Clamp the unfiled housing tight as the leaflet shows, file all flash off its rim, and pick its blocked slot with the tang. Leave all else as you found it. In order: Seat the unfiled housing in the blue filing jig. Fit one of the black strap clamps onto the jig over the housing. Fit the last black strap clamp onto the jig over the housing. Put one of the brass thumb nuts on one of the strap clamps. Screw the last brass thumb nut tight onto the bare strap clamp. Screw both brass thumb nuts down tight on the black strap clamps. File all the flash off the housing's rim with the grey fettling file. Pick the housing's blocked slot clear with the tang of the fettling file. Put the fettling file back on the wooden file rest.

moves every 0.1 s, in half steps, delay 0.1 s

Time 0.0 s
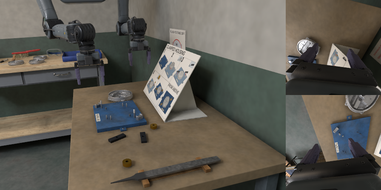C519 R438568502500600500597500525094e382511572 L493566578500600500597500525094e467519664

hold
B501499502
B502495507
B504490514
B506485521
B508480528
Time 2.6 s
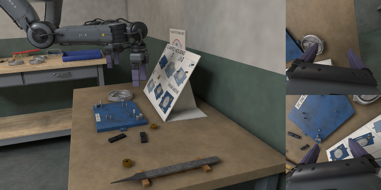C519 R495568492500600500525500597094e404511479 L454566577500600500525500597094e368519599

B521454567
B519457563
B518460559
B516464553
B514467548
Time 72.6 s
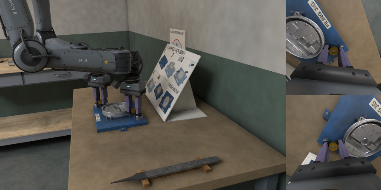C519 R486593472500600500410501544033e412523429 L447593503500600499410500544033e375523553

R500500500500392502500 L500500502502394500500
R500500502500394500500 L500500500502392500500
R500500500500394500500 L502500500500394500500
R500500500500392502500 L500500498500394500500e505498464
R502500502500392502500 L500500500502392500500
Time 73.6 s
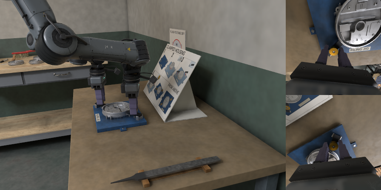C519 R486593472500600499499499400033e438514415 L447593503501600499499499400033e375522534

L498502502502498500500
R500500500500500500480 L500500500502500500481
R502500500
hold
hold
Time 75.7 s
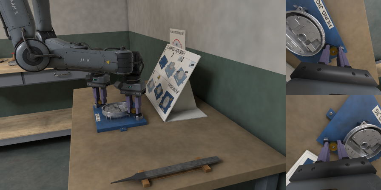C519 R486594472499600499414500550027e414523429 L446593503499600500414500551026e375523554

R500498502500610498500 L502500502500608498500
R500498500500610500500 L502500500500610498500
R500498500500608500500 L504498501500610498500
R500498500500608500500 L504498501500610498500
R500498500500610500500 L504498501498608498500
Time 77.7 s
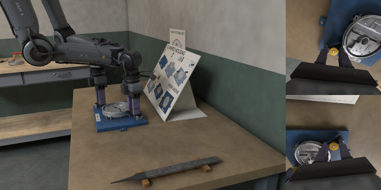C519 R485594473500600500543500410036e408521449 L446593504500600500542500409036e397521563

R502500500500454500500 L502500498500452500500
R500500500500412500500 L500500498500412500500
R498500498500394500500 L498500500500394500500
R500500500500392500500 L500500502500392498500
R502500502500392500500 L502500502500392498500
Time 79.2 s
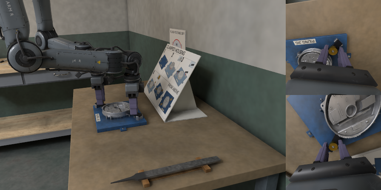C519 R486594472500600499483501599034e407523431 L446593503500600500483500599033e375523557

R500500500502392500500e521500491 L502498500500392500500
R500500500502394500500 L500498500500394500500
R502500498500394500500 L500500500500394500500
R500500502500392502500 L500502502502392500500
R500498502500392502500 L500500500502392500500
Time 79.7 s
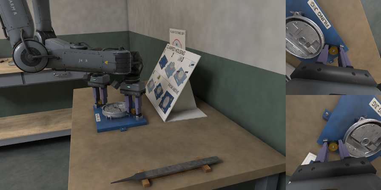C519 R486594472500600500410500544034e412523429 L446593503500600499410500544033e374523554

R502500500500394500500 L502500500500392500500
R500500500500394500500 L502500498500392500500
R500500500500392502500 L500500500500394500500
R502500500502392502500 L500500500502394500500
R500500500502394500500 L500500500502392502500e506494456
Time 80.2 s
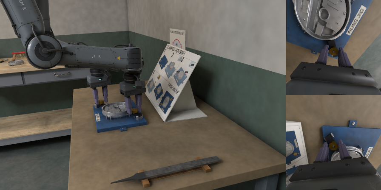C519 R486593473500600499417500444034e424520424 L447593503500600499417500445033e375523545

R498500498500394500500 L500500498500394500500e502494458
R500500502500392502500 L498502502502394500500e500496470
R500500502500400502500 L500500502502400500500e500494468
R502500500500440500500 L504498503500438500500
R498500498500480500500
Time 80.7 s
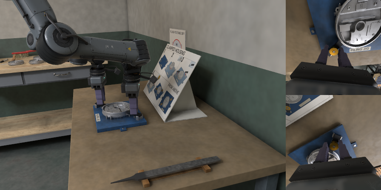C519 R486594472500600499501499400034e439513415 L447593503500600500501500400033e375521533

R498500502
R500500502502500500480 L500502502502500500481
L500500498500500500500
L500500498
hold
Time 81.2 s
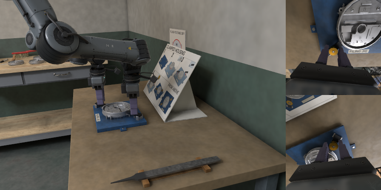C519 R486594472500600500503500400034e439513415 L446593503500600500503500400028e375521532

hold
hold
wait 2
R502500502500548500500 L500500500500546500500e505508535
R502500502500594500500 L500500500500594500500
R502500502500608500500e454526530 L500500500500608500500
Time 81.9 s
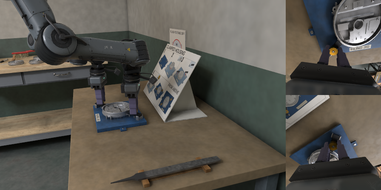C519 R486594472500600500478500402026e437514415 L446593503500600500478500402027e376522535

R502500502500610500500 L500500502500610500500
R502500502500610500500 L500500502500610498500
R500500500500608500500 L500500502500610498500
R500500500500610500500 L500500502502610500500
R500500500500610500500 L502500502502610500500
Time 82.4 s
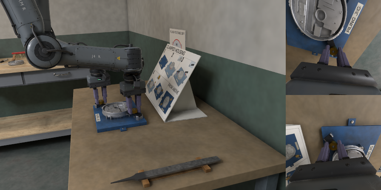C519 R486594472500600500405500469026e424520424 L446593503500600499405500470027e375523549

R500500500500610500500 L502500502500610498500
R500500500500610500500 L502500502500608498500
R500500500500608500500 L502500502500608498500
R500500500500608500500 L502500502500610498500
R498500500500610500500 L502500502500610498500
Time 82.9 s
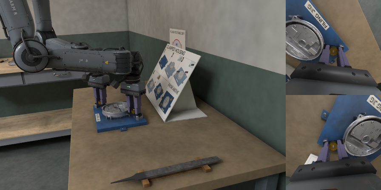C519 R486594472500600500426500567026e413523429 L446593503499600500426500567027e375523555

R498498500500610500500 L502500500500610498500
R498498500500610500500 L502500500500610498500
R498498500500610500500 L502500500498610498500
R498498500500610500500 L502500500498610498500
R498498502500612500500 L502500500500612498500
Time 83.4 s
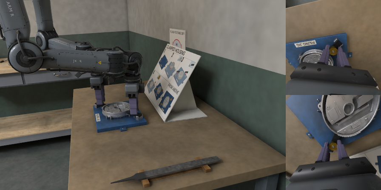C519 R486594472500600500521500598026e407524432 L446593503500600500521500598027e376523558

R498498502500612500500 L502500500500610500500
R500500500500612500500 L500500500500610500500e526500501
R502500500500612500500 L500500500500612500500
R500500500500612500500 L502500500502612500500
R500500500498610500500 L502500500502612498500
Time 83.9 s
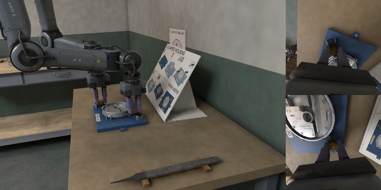C519 R486594472499600500595501530027e405523436 L446593503500600499595500531027e381523559

R500500500498610500500 L500500500500612500500
R500500500498610500500 L500500500500612500500
R500500500498610500500 L501500496500612498500
R500500500500612500500 L500500500500612498500e552490521
R500500500500602500500e508494533 L502500502500602500500e530494514
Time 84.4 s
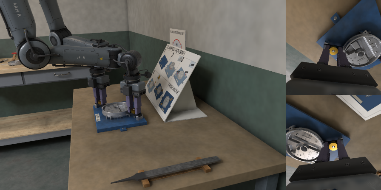C519 R486594472500600500574500432027e407523443 L446593503500600500574500432027e392523561

R498500500498564502500 L502500500500564500500
L498500500500522500500
R498500500500504500500
hold
hold
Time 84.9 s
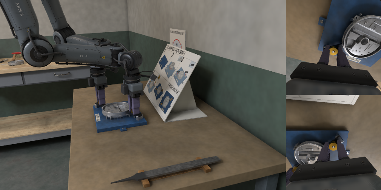C519 R486594472500600500543500410026e409522448 L447593503500600500543501410026e397522562

R498500500500500500511 L500500500498500500511
hold
L500500500500500500500
hold
hold
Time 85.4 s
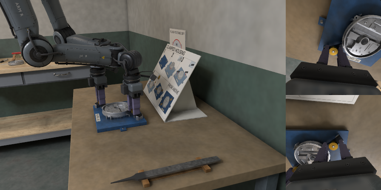C519 R485594472500600500543500410037e409522448 L447593503500600500543500410036e397522562

hold
R502498500 L500498500e490502499
R502494500 L500492498e483504490
R500486500500498500500 L498484498500498500500e475506479
R503478492500492500500 L500476502500492500500e458510464
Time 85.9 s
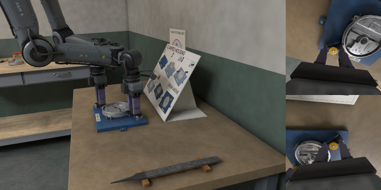C519 R486593473500600500543500410037e409522448 L447592503500600500543500410037e395522561

R506474483500484500500 L495470507500482500500e440510450
R510476469500472500500 L492472515500468500500e428506452
R513478459500460500500 L489474521500458500500e428502466
R516482452500452500500 L486476526502450500500e440498482
R519488446500446500500 L488480529502444500500e451496492
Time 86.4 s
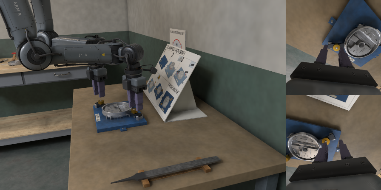C519 R489586463500600499569499427037e410523435 L444584508500600499570500429037e376523549

R522490442500444500500 L488482529500442500500
R521490444500444500508 L486482526500442500523
R521490444500444500500 L486482526500442500500
R520490442500444500500 L488482529500442500500
R519490444500444500500 L488482529502442500500
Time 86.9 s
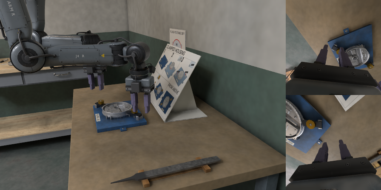C519 R494583449500600500595500469037e409523431 L441579515500600499596500472037e366522548

R521490444500446500500 L486482526502442500500
R521490444500446500500 L486482526500442500500
R521490444500444500500 L486484526500444500500
R519494444500444500500 L486486528500444500500
R519496444500444500500 L488486529500442500500
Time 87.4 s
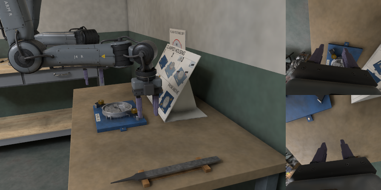C519 R500580432500600500596500528045e411523430 L437574523500600499594500533060e355519549

R519498444500444500500 L488490527500442500500
R522500442500444500500 L488492527500444500500e478492501
R521502444500444500500 L486494526500444502500e478490499
R521504444500446498500 L486494526500442502500e477490505
R519504444498446498500 L486496528500442500500e477490509
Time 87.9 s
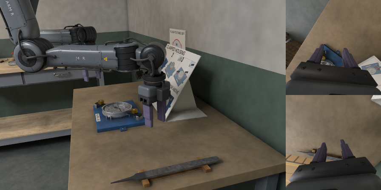C519 R505580417500600500571500570045e415522430 L434572530500600499566501575060e349517549

R519504444498444500500 L486496528500444500500
R520504442500444500500 L488494527500444500500
R522502442500444500500 L489494525500442500500
R521504444500444500500 L486494526502442500500
R521504444500446500500 L486494528500444500500
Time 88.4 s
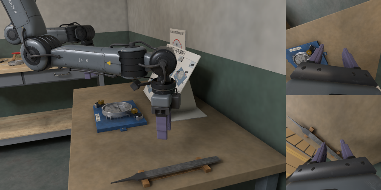C519 R511582402500600500524500597045e423521425 L430570538500600499516501599060e342514551

R519504446500448500500 L488496527500446500500
R517506450500450500500 L489500523500448502500
R515510460500460500500 L491504521500456502500
R512512469498470500500 L492508515500468500500
R505512480498482500500 L495510509502482500500
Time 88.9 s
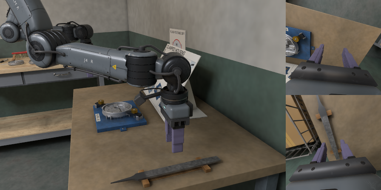C519 R516584387499600500477500597045e433516415 L427570544500600499466501594060e337511551

R503510492500492498500 L497510506502492500500
R502506498
hold
hold
L500500500
hold
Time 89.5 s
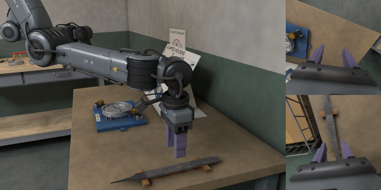C519 R516586386500600500473500596045e433516414 L427571545500600500463500593060e337511553

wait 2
R500506500
R500514500
R500522502
R500532502
R500540500
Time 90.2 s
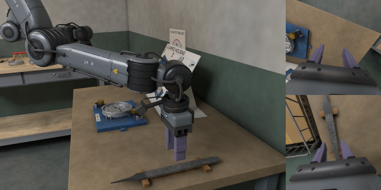C519 R516589387500600500474500596045e433515413 L427572545500600500463500593060e337511553

R500542500
R500538500500500500500
R498530502
R500518500
R500510498
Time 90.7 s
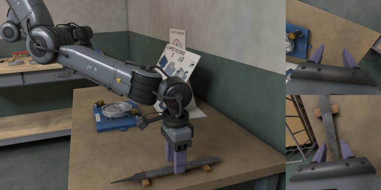C519 R516599387500600500474500596045e435514411 L427572545500600500463500593060e337511553

R500506500
hold
hold
R500500500500500500460
R500500500500500500460
R500498500500500500460
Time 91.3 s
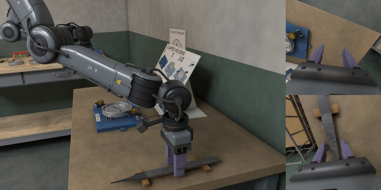C519 R516601387500600500474500596045e436513410 L427572545500600500463500593060e337511553

hold
R500500500500500500460
hold
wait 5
R500494500
R500486502
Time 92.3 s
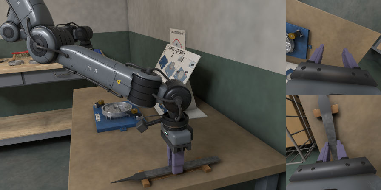C519 R516600387500600500474500596024e436514410 L427572545500600500463500593060e337511553

R496476512500496500500
R491470525500490500500
R482466546500484500500
R476468563500478500500
R468474578500472500500
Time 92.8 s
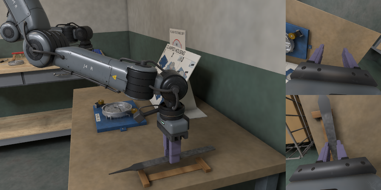C519 R514594393500600500467500594024e430517415 L427572545500600500463500593060e337511553

R464478588500470502500
R464478592500470502500
R466478592502468500500
R464480592502468500500
R462482592500468500500
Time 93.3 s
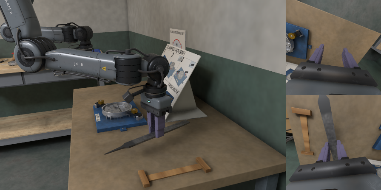C519 R504587417500600500441500581024e417522426 L427572545500600500463500593060e337511553

R463486594500468500500
R464490592502468500500
R464494592502468500500
R461498594500468502500
R463500594500468502500
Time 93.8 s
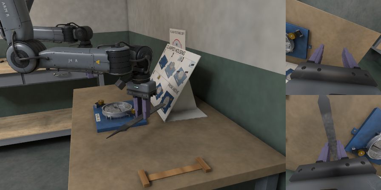C519 R494584443500600500419500559024e407523432 L427572545500600500463500593060e337511553

R463502594502466500500
R463502594502466500500
R464502592500468500500
R467508580500472500500
R473514567502478500500
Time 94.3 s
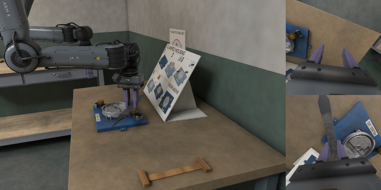C519 R483585469500600500405500530024e405524433 L427572545500600500463500593060e337511553

R482518548502484500500
R490520531500490500500
R494518513
R499514504
hold
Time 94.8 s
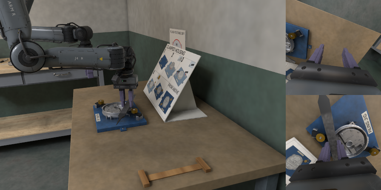C519 R478590481500600500401500517024e408523432 L427572545500600500463500593060e337511553

hold
hold
hold
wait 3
R500510498502498500500
R500518500
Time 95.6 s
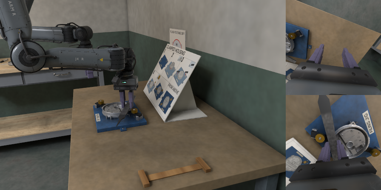C519 R478591481500600500401500517024e409523431 L427572545500600500463500593060e337511553

R504512517
R507506541
R505506553
R504506549
R501500526
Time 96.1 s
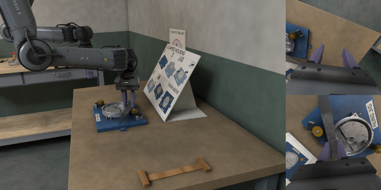C519 R480593488500600500401500516024e413523433 L427572545500600500463500593060e337511553

R496496503
R495492479
R495492461
R494498453
R494502455
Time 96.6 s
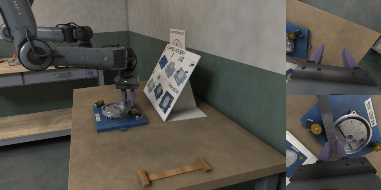C519 R479592487500600501401499516024e412523433 L427571545500600500463500593060e337511553

R495506473
R501510496
R505508523
R504508543
R503508553500500500500
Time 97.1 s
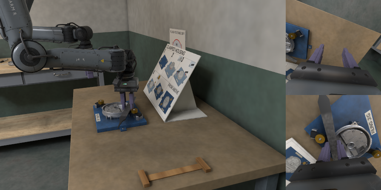C519 R479593482500600500401500516024e410523431 L427572545500600500463500593060e337511553

R501506551
R500502528
R497496504
R495492477
R495492461
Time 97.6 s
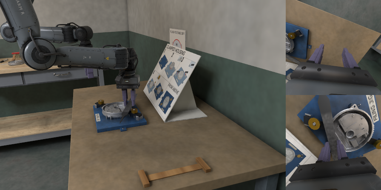C519 R480593491500600500401500516024e415523435 L427572545500600500463500593060e337511553

R492498455
R492502455
R496508471
R501510496
R505508525
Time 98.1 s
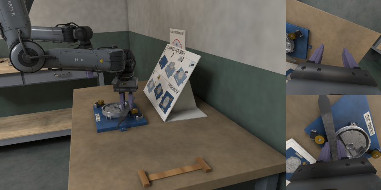C519 R478593480500600501401500516024e409523430 L426572545500600500463500593060e337511553

R506508543
R505508553
R502506549
R498502528
R496496503
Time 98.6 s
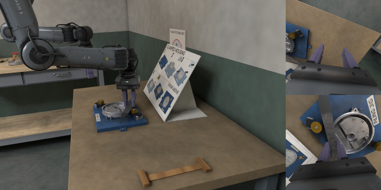C519 R480593491500600500401500516024e415522435 L427572545500600500463500593060e337511553

R495492479
R495492463
R494498455
R494502455
R496508471
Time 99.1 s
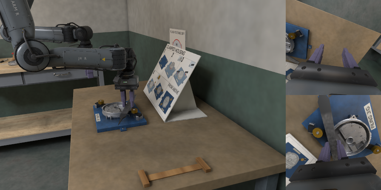C519 R479592484500600501401500516024e410523432 L427571545500600500463500593060e337511553

R501512496
R505508523
R504508543
R503508553
R504506549
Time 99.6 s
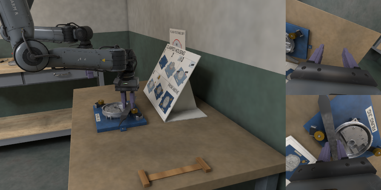C519 R480593485500600500401500516024e412523432 L427572545500600500463500593060e337511553

R500502528
R496496503
R495492479
R495492463
R494498455
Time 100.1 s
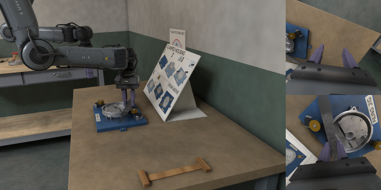C519 R480592489500600500401500516024e413523434 L427572545500600500463500593060e337511553

R492502455
R496508471
R501512496
R505508523
R504508543
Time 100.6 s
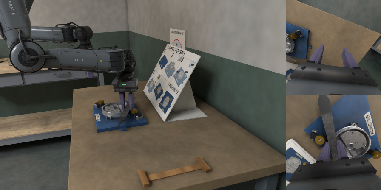C519 R479593481500600500401500516024e409523430 L427571545500600500463500593060e337511553

R503508553
R503508551
R500508530
R496508512
hold
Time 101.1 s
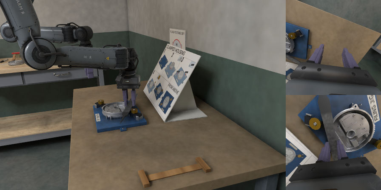C519 R481593491500600500401500516024e415522435 L427572545500600500463500593060e337511553

hold
R496498501
R496490501
R494484501
R488484496500502500500
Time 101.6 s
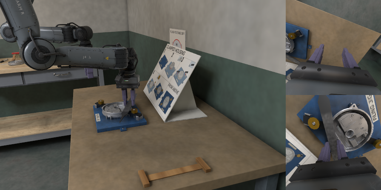C519 R480592492500600500401500516024e414523435 L426572545500600500463500593060e337511553

R467486494500508500500
R445488489500512500500
R424494482500514500500
R410500480500518500500
R414508481500518500500
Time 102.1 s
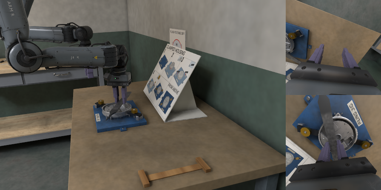C519 R468589489500600501403500524024e403524431 L427571545500600500463500593060e337511553

R427512484500514502500
R453510490500510502500
R472508496500506500500
R486512498
R499514504
